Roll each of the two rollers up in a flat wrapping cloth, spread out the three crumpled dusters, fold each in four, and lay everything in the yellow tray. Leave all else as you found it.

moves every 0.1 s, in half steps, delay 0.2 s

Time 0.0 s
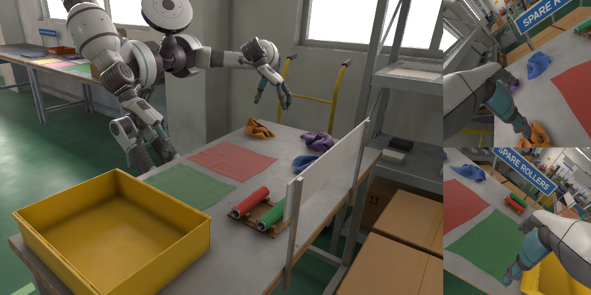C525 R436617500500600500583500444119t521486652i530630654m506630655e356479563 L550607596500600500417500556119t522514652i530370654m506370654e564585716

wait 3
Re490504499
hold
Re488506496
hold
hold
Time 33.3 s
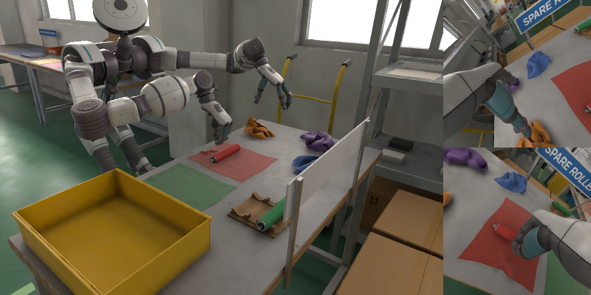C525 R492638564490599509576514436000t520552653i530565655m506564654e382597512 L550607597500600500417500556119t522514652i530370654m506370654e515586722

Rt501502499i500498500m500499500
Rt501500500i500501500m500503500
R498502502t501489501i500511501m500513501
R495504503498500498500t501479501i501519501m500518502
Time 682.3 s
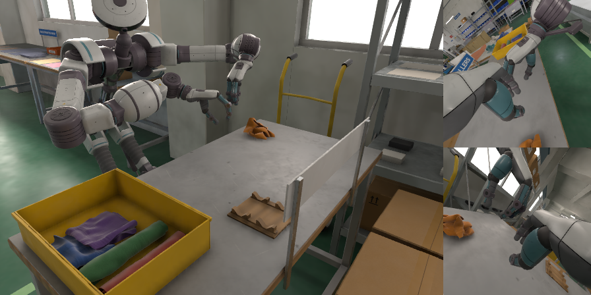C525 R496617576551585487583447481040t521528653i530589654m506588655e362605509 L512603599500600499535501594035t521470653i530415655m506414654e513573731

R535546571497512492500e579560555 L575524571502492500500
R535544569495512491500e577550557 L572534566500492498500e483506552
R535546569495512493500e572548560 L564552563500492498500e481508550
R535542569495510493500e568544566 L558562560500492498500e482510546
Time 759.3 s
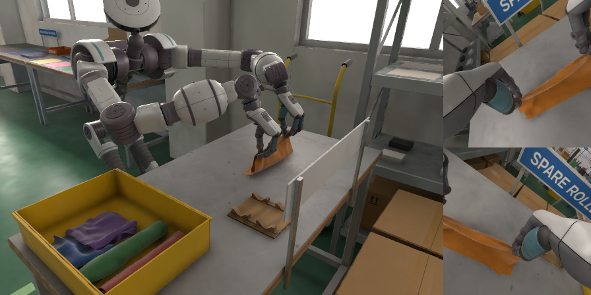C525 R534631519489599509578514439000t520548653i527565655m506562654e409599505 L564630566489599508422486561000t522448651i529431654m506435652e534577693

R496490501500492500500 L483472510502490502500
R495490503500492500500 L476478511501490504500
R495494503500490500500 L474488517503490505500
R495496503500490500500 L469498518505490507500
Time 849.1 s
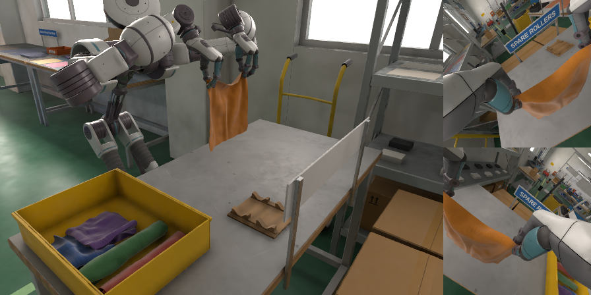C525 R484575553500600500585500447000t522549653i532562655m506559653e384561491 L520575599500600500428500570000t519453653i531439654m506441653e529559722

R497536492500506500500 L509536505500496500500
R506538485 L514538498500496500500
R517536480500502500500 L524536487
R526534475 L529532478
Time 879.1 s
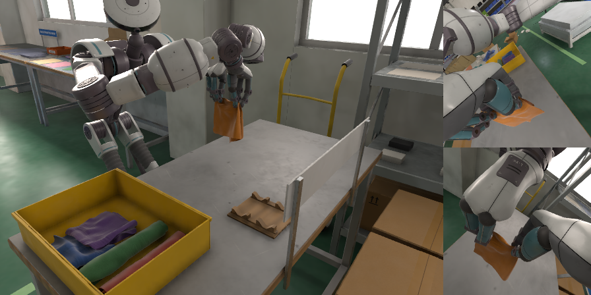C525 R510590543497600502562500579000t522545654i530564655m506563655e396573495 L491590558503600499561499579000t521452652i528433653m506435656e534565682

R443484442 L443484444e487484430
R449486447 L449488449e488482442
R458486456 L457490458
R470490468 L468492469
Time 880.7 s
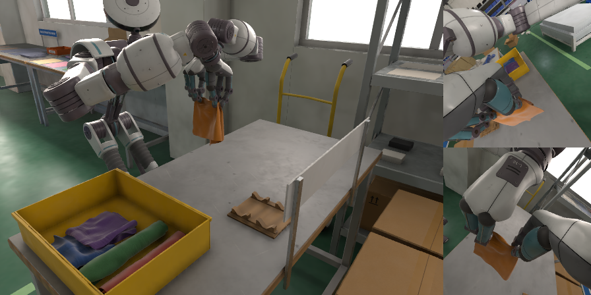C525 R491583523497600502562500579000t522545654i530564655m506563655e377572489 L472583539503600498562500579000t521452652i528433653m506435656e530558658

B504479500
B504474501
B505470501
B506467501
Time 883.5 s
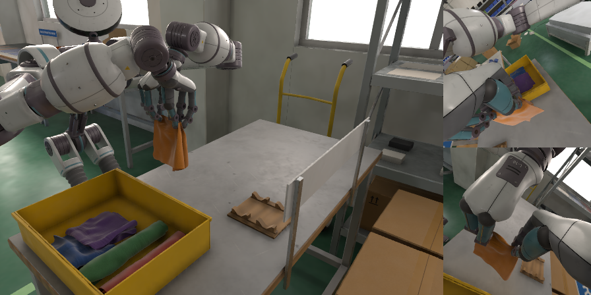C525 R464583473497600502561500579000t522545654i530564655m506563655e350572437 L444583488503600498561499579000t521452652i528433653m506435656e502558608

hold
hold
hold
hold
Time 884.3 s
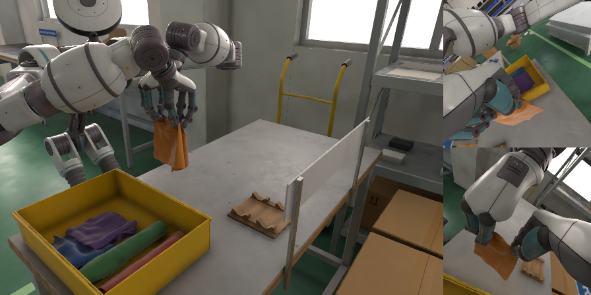C525 R464583473497600502561500579000t522545654i530564655m506563655e350572437 L444583488503600498561500579000t521452652i528433653m506435656e502558608

hold
hold
hold
hold
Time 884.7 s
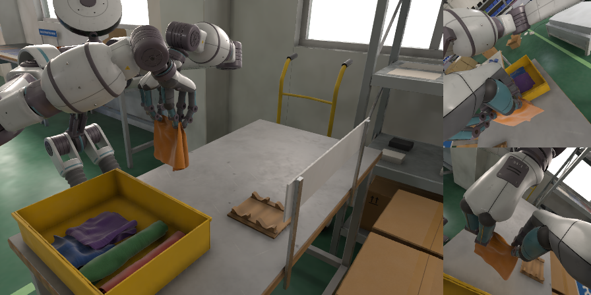C525 R464583473497600502561500579000t522545654i530564655m506563655e350572437 L444583488503600498561499579000t521452652i528433653m506435656e502558608

hold
hold
hold
hold
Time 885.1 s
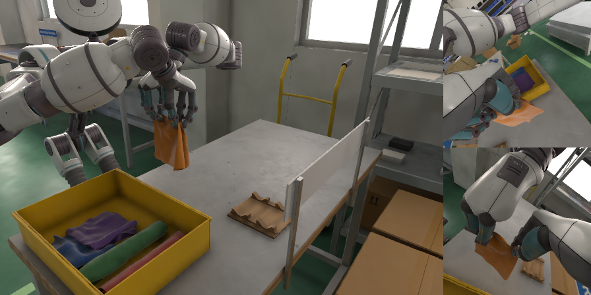C525 R464583473497600502561500579000t522545654i530564655m506563655e350572437 L444583488503600498561500579000t521452652i528433653m506435656e502558608

hold
hold
hold
hold
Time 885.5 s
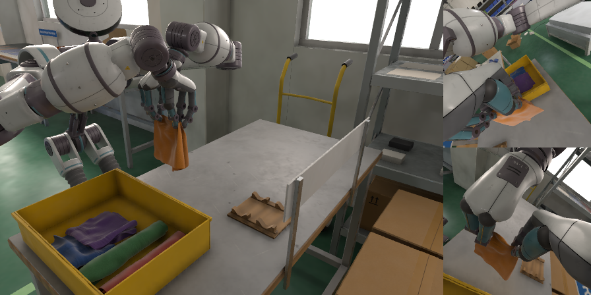C525 R464583473497600502561500579000t522545654i530564655m506563655e350572437 L444583488503600498561500579000t521452652i528433653m506435656e502558608

hold
hold
hold
hold
hold
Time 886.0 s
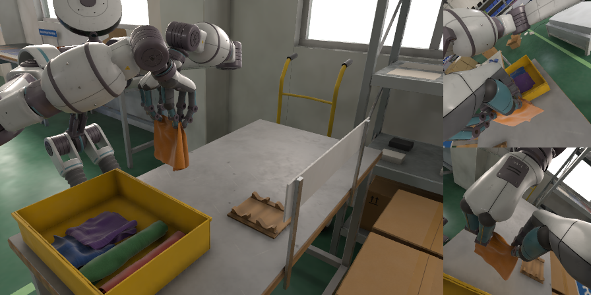C525 R464583473497600502561500579000t522545654i530564655m506563655e350572437 L444583488503600498561500579000t521452652i528433653m506435656e502558608

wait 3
R491500491 L489500490
R481500479 L478500481
R466502465 L466502467
R458502456 L457502458
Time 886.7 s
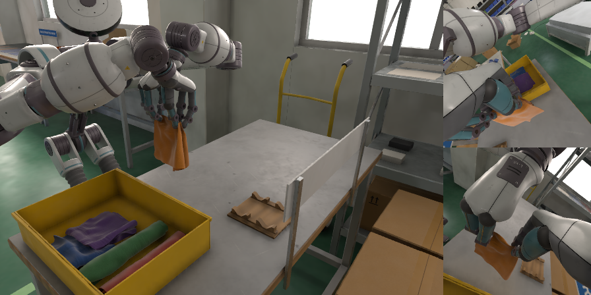C525 R463583472497600502561500579000t522545654i530564655m506563655e349572437 L444583487503600498561500579000t521452652i528433653m506435656e501558607

R451502449 L448502451e479486445
R447502446 L447502446e476484440
R445502444 L445500446498500500500e474486440
R447504444 L445504448
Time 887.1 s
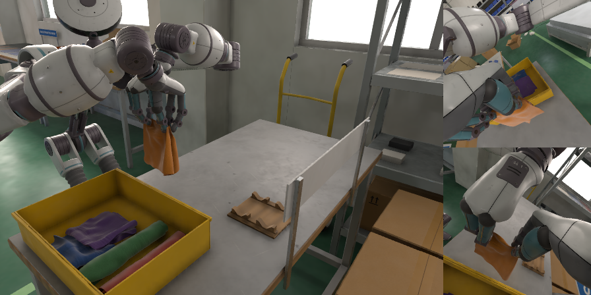C525 R455584464497600502561500579000t522545654i530564655m506563655e342574435 L436584479503600499562499579000t521452652i528433653m506435656e498557597

R447502444e450496495 L445500446
R447506446e446496497 L447506446
R447516446 L446516450
R450526451 L448526452
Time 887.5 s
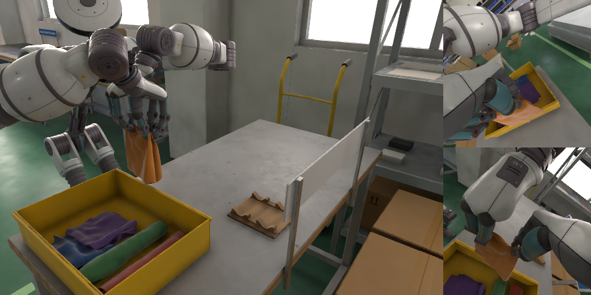C525 R446584454498600502561500579000t522545654i530564655m506563655e331574434 L426584469503600499562499579000t521452652i528433653m506435656e493555584

R459544460502500500500 L457544460e474512454
R468556467502502498500 L468556469500500498500e480512467
R482568481505500497500 L482566485505500497500
R493568495505500495500 L493568495505500495500
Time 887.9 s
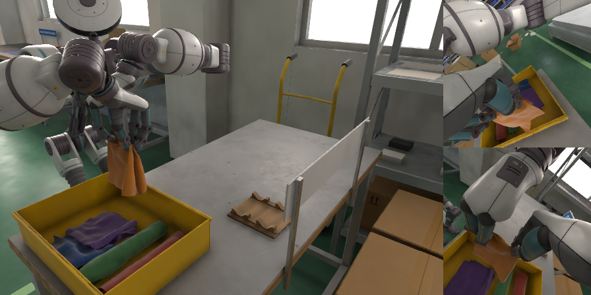C525 R435589442498600503561499579000t522545654i530564655m506563655e321576433 L415590457503600499562499579000t521452652i528433653m506435656e487556573

R502570502507500495500 L498570502507500495500
R504558503507500495500 L501556504505500495500
R504542503 L501542504505500497500
R502528502502500498500 L499528504e500504500
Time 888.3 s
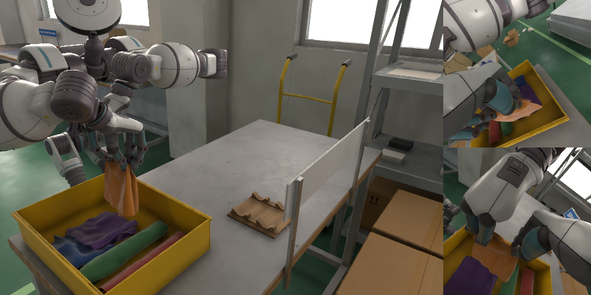C525 R432603441501600506562494578000t522545654i530564655m506563655e315583434 L413603456506600503562494578000t521452652i528433653m506435656e485560569

R502512500 L500514502500500498500
R500504500
hold
hold
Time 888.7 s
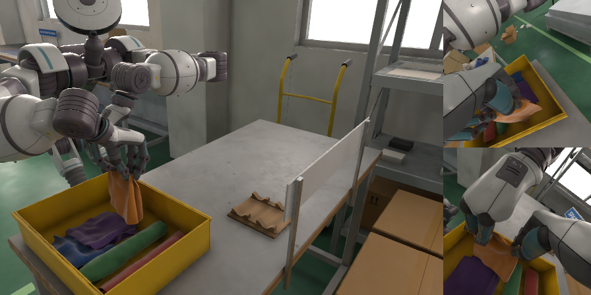C525 R433610441502600509562492578000t522545654i530564655m506563655e313586435 L413610456508600505562492578000t521452652i528433653m506435656e485562569

hold
hold
hold
hold
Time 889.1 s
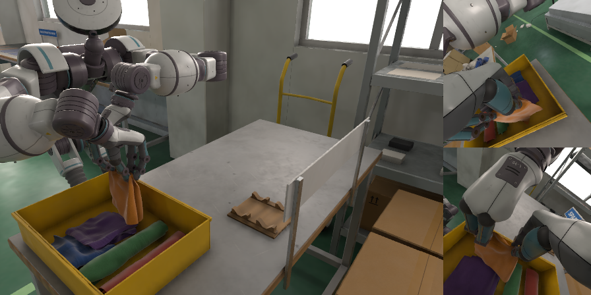C525 R433610441502600509562492578000t522545654i530564655m506563655e313586435 L414610456508600504562491578000t521452652i528433653m506435656e485562569

hold
hold
hold
hold
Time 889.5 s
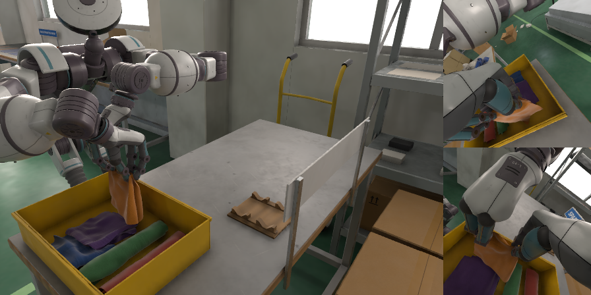C525 R433610441502600509562492578000t522545654i530564655m506563655e313586435 L414610456508600504562491578000t521452652i528433653m506435656e485562569

hold
hold
hold
hold
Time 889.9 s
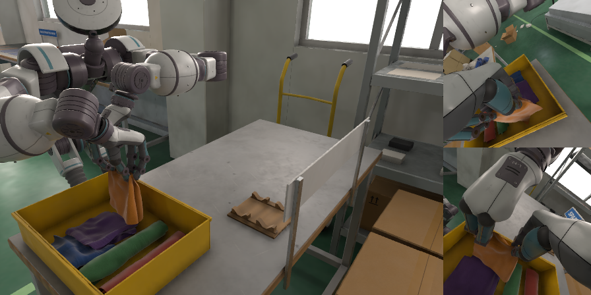C525 R433610441502600509562492578000t522545654i530564655m506563655e313586435 L414610456508600504562491578000t521452652i528433653m506435656e485562569

hold
hold
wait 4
R498510500502500498500 L498508502502500498500
R496520499503500496500 L496518501504500499500
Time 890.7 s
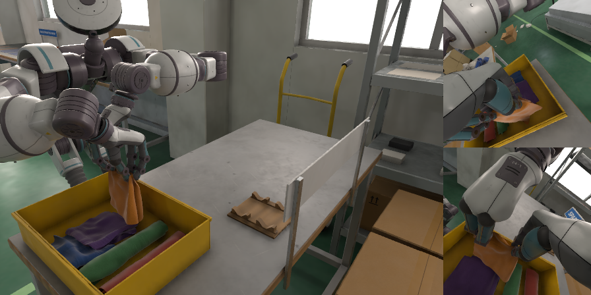C525 R433610441502600509562492578000t522545654i530564655m506563655e313586435 L414610456508600504562491578000t521452652i528433653m506435656e485562569

R493530495505500495500 L490530497506500497500
R487534490507500495500 L487536492507500495500
R480536481507500495500 L480536483507500495500
R476532472507500495500 L475532474505500495500
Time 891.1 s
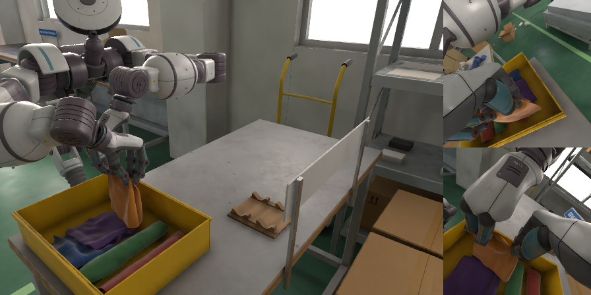C525 R432614441505599511561488578000t522545654i530564655m506563655e311587435 L413614456510599507562488578000t521452652i528433653m506435656e484563568

R474530468 L474530470e469500461
R474530470502500498500 L474530470503500496500
R476530470 L476530472
R476532470 L476532472
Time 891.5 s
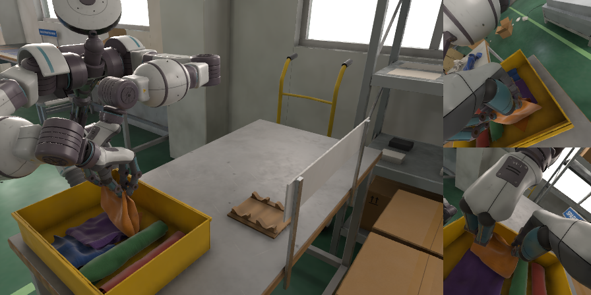C525 R427621436508599515561483577000t522545654i530564655m506563655e306591436 L408621451513599511561484577000t521452652i528433653m506435656e479564561

R478532471 L476534472
R478534471 L478534473
R478534473e488502502 L476534472
R478532473e490500501 L476536472
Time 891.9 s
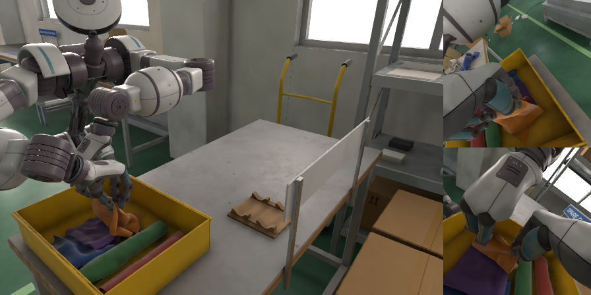C525 R423627430508598516561483577000t522545654i530564655m506563655e303592437 L403627445514598512561483577000t521452652i528433653m506435656e473567554

R478532471e490502503 L476534472
R478532471e492506503 L478532473
R478530471e492506503 L476530470
R478530473e494506501 L476534472
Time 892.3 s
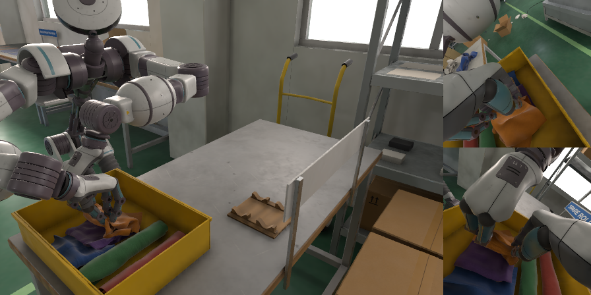C525 R419633424508598516561483577000t522545654i530564655m506563655e301593437 L399633440514598512561482577000t521452652i528433653m506435656e468571549

R479526473e496504501 L475528474
R481522477 L481524477
R488516484 L486516484
R491512489 L491512491
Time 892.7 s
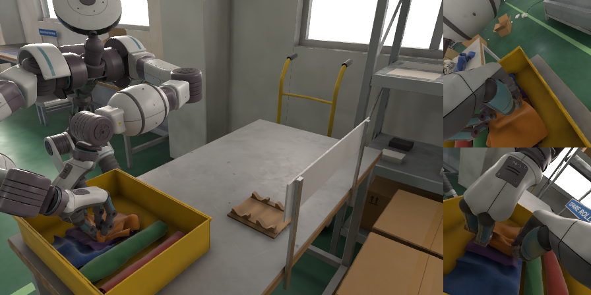C525 R414640419508598516561483577000t522545654i530564655m506563655e299594438 L395639434514598512561482577000t521452652i528433653m506435656e462575544

L495506495
hold
hold
hold
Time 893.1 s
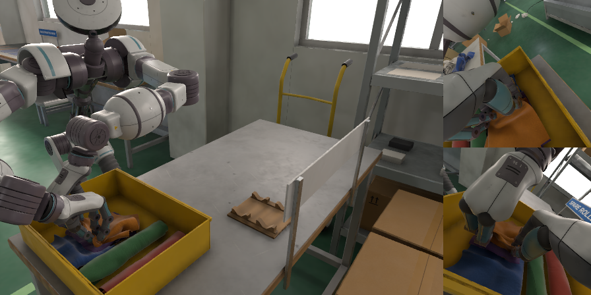C525 R412642416508598516561483577000t522545654i530564655m506563655e298595438 L393642431514598511561483577000t521452652i528433653m506435656e459576541

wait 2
R507492507 L507492507
R514482516 L514482516
R523470525 L522470527e529476522
R528462534 L525464536e537472527
R531454539e513488496 L531456539500498502500e542472534
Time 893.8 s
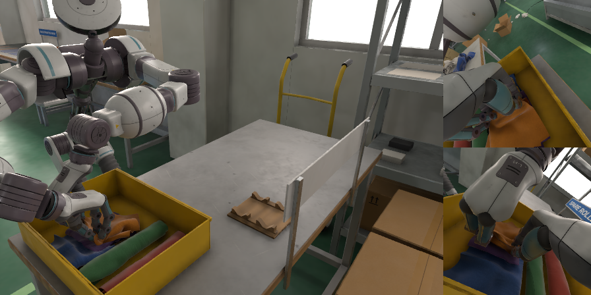C525 R413640417508598515561483577000t522545654i530564655m506563655e299594438 L394640432514598511561483577000t521452652i528433653m506435656e461575543

R533452539498498502500 L529454538
R533444537 L531446537497500504500
R533450539497500504500 L529450538497500504500
R531444537495500503500 L529446536495500503500
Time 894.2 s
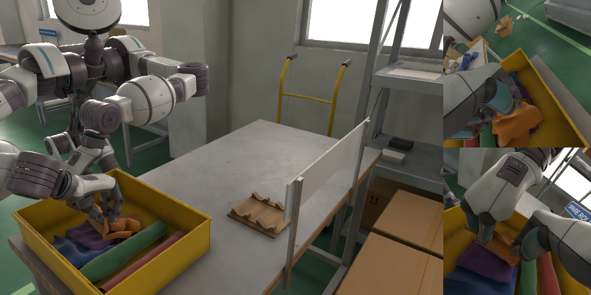C525 R419631425507599514561484578000t522545654i530564655m506563655e301592437 L400631440513599510561484578000t521452652i528433653m506435656e469570550

R530442534495500503500 L528444534495500503500e537474539
R524438530495500503500e523476491 L524440532495500505500e531474537
R521436525493500505500e525470491 L519436525495500505500e528476534
R519428521493500505500e527466494 L515432520495500507500e522478531
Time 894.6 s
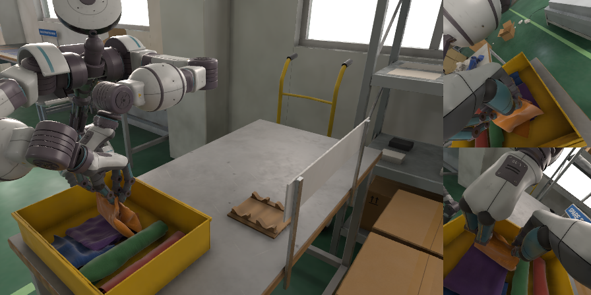C525 R425620432505599512561488578000t522545654i530564655m506563655e305590436 L406620447511599507561488578000t521452652i528433653m506435656e477566559

R515434520493500507500 L513436520495500505500e520480529
R514430514493500505500 L512432516495500505500e515476524
R511430512495500503500 L511434512495500503500e512476518
R507426507495500503500e527474494 L507430507497500504500e504472513
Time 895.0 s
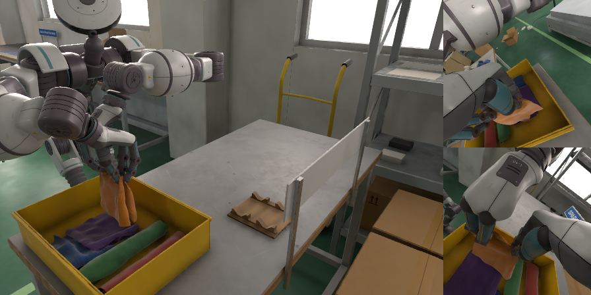C525 R428609436502600508562493578000t522545654i530564655m506563655e311584435 L409608452507600503562494579000t521452652i528433653m506435656e482561565

R503432506e527474496 L503434506500500502500e501474506
R506422503e525464497 L502422502498500502500e497462506
R503430505498500502500e525470497 L501432506498500502500e497468504
R503428505e527470498 L503432505e497468504
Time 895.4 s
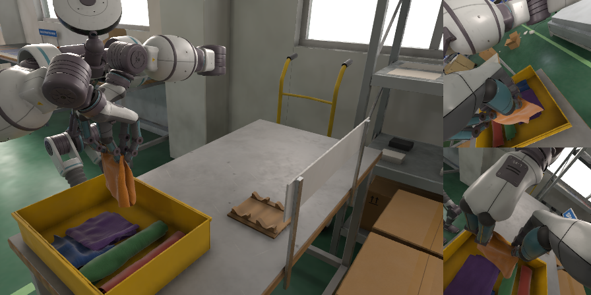C525 R430592438499600504562498578000t522545654i530564655m506563655e316578434 L411592454504600499562498579000t521452652i528433653m506435656e484555568

R505432505498500502500e527470498 L503434505498500502500e495470503
R504456503 L502458502
hold
hold
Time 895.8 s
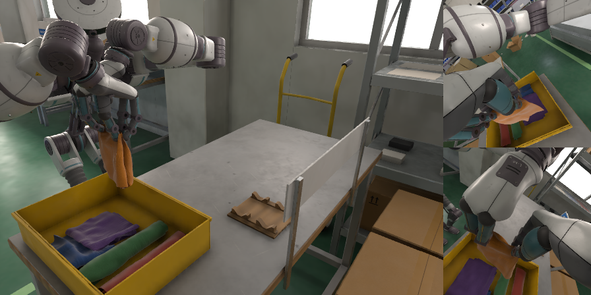C525 R430578440498600502562499578000t522545654i530564655m506563655e320572433 L411577455503600498562500578000t521452652i528433653m506435656e483548569

hold
hold
hold
hold
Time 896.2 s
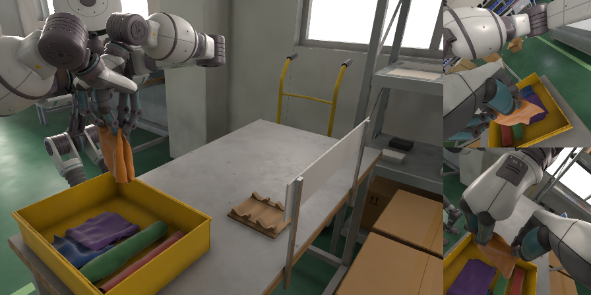C525 R431576440497600502562500578000t522545654i530564655m506563655e321571433 L411576455503600497562500578000t521452652i528433653m506435656e483548569

hold
R500500498
R504498501498498500500 L504502503
R513496508495498495500 L513502508497498495500
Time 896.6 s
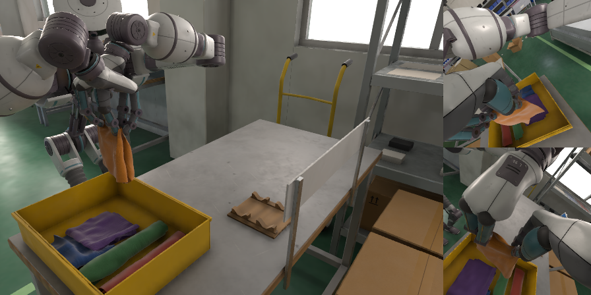C525 R431576440497600502562500578000t522545654i530564655m506563655e321571433 L411576455503600497562500578000t521452652i528433653m506435656e483548569

R524492517491500491500 L524504517491498491500
R533488527488500486500 L533506525488500484500
R540484534486500482500 L540506530486500482500
R546484535485500480500 L546506533485500480500e529484554
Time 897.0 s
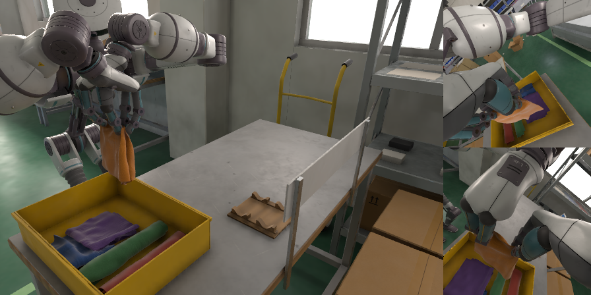C525 R433575441501600499562500579000t522545654i530564655m506563655e322571433 L414576456506600495561500579000t521452652i528433653m506435656e485547572

R548486535483500477500 L550510533483500479500
R546488535483500477500 L550514533483500479500
R542494534483500477500 L550520531483500479500
R542496532483500477500e502502500 L549520527483500477500
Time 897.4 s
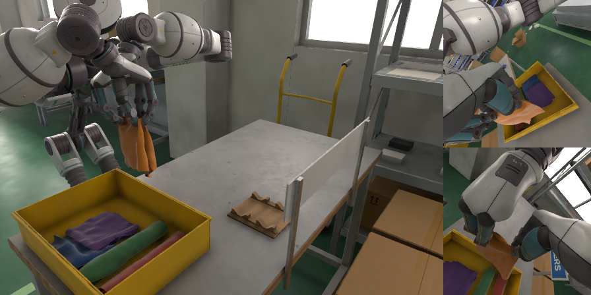C525 R443572448514598488562500579000t522545654i530564655m506563655e324570433 L423577462520597484562500579000t521452652i528433653m506435656e490545583

R540500532483498477500e502502500 L547522527485500478500
R540500532483498479500e504504501 L547524527485500480500
R540502530483500479500 L549524525483500479500
R542502530483500477500 L551524525483500479500
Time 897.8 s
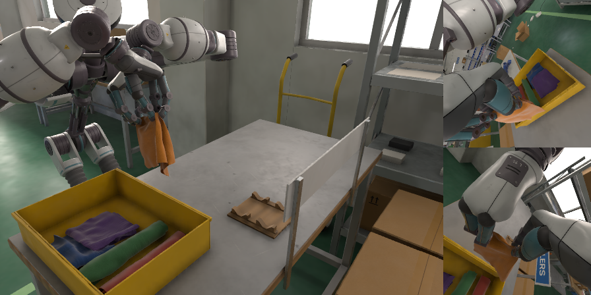C525 R452570454530593477562500579000t522545654i530564655m506563655e325571433 L434580468535590473562500579000t521452652i528433653m506435656e496546595

R540506530483500477500 L549526525483500477500
R537504527483500477500 L548524521483500477500
R535504527483500477500 L546524518483500479500e516520547
R535506527483500479500e504510501 L546526516483500479500
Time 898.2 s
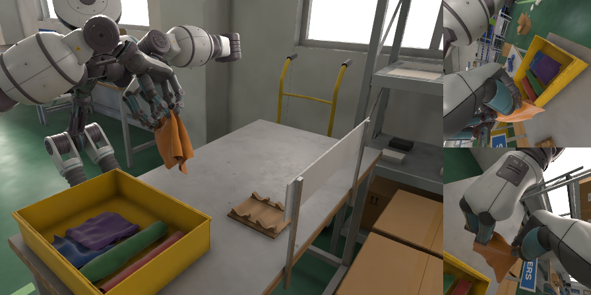C525 R461571461543584466562500578000t522545654i530564655m506563655e326573434 L445585473548579462562500579000t521452652i528433653m506435656e500550606

R535508527483498479500 L546524516483500479500
R533506525483498477500 L546524514483500477500
R529510522483500477500 L545526512485500478500
R526508520483500477500 L541522508483500479500
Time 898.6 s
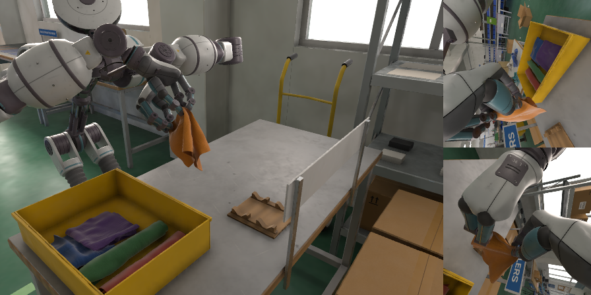C525 R469571466555571456562500578000t522545654i530564655m506563655e328575434 L455589476559566453562501579000t521452652i528433653m506435655e503555616

R520506515483500479500 L534522505483500479500
R516506512484500482500 L530520504484498482500
R513504512488498486500 L522514501488500486500
R507502507491498491500 L514512500493500491500
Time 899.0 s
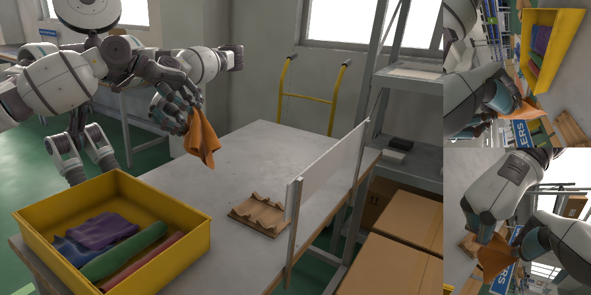C525 R475572470565556449562500578000t522545654i530564655m506563655e329580434 L464593478568550446562500578000t521452652i528433653m506435655e505564623

R503502505495500493500 L510508501495500493500
L504504501
hold
hold
